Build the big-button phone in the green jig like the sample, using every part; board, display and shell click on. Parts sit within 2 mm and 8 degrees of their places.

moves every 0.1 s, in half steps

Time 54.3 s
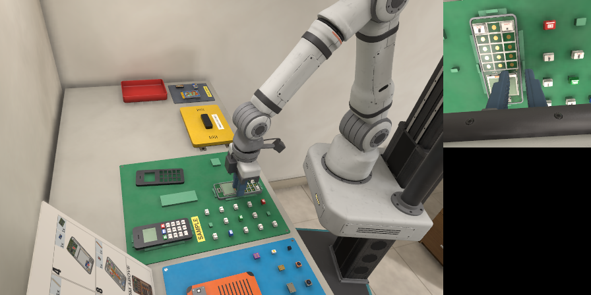C538 R524658396499600500530501404020e583532424

R438502423
R455500442
R472504467
R487512487
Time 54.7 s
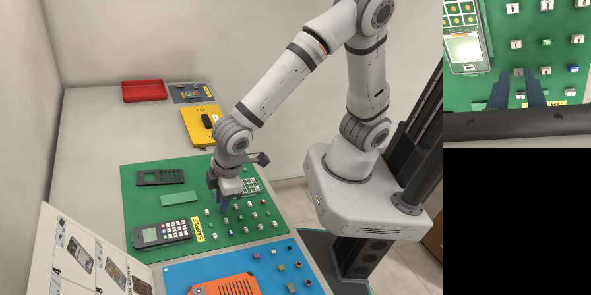C538 R514659384499600500530501404020e575538417

R498514498
hold
hold
hold
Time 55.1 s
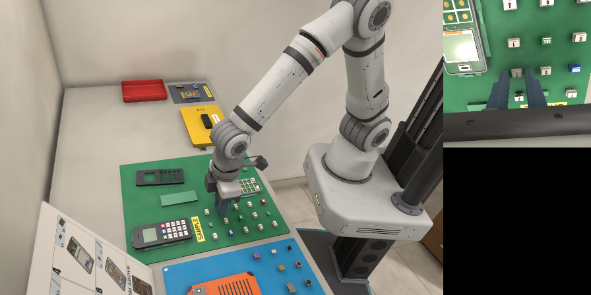C538 R513661383499600500530500404020e574538416

hold
R500500500500500500489
hold
hold
hold
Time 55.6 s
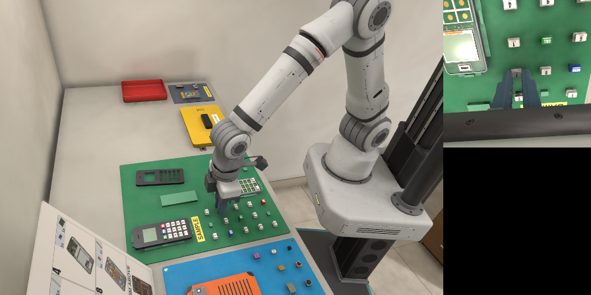C538 R513661383499600500530500404011e574538416

R500494500
R502486500
R512482509
R527486525500500500496
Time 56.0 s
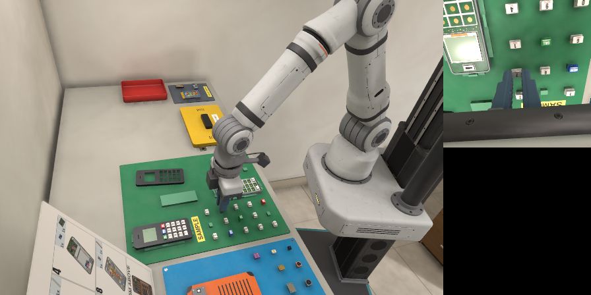C538 R515658385499600500530500404011e576537417

R546494542500500500508
R561498553
R571498559
R571498561
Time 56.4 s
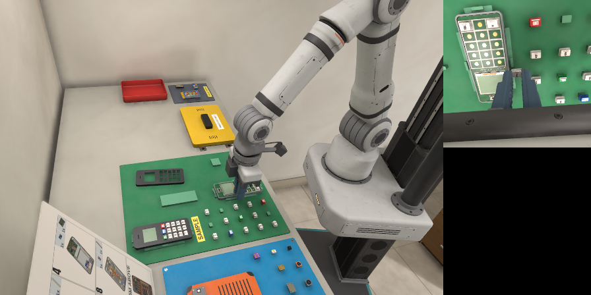C538 R528657396498600500529500404011e585532424

R561500553
R546500540
R527504525
R512510509
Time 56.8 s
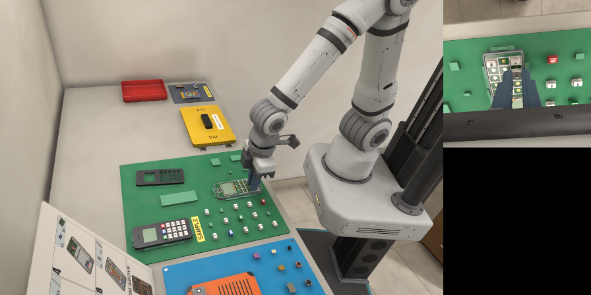C538 R536658404499600500529500404011e593529429

R502514502
R500512500
R500506500
hold
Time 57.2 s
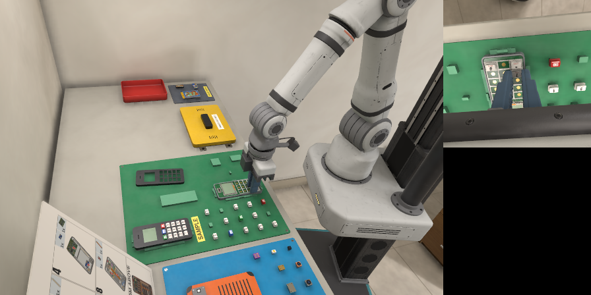C538 R536660403499600500530500404011e591529428

hold
hold
R500500500500500500510
R500500500500500500505
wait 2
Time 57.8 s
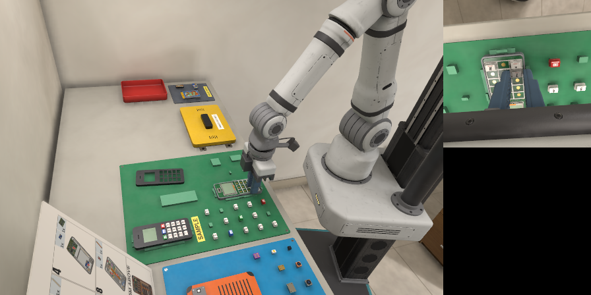C538 R536660403499600500530500404016e591529428

R500494500
R500486498
R499486482500500500504
R498492454
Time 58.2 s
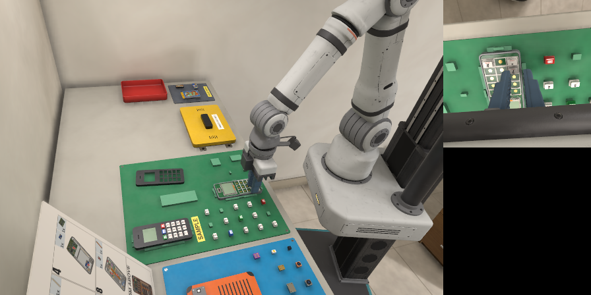C538 R536658401499600500530500404016e592529428

R497500428
R496502414
R496502418
R497502432
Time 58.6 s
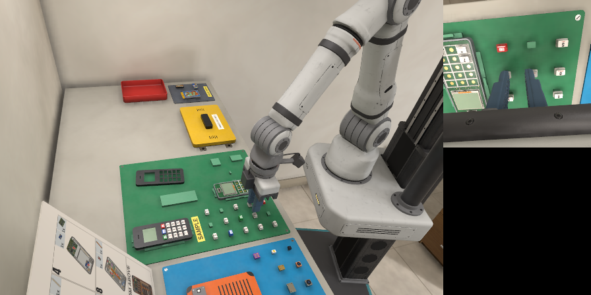C538 R535658384499600501530501404020e589531421

R498506456
R499512482
R500512496
hold
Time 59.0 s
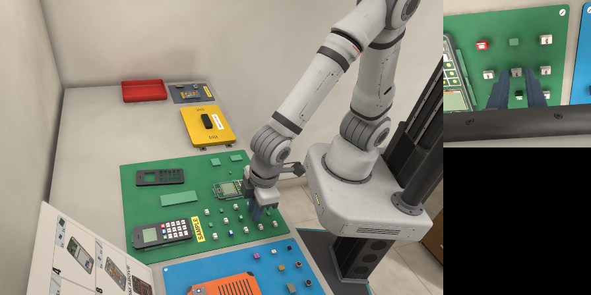C538 R535660380499600500530501404020e587533417

hold
hold
R500500500500500500489
hold
hold
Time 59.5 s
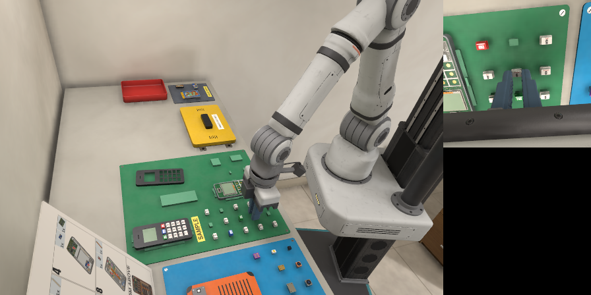C538 R535660380499600500530500404011e587533417

hold
R500496502
R500486502
R499482516500500500496
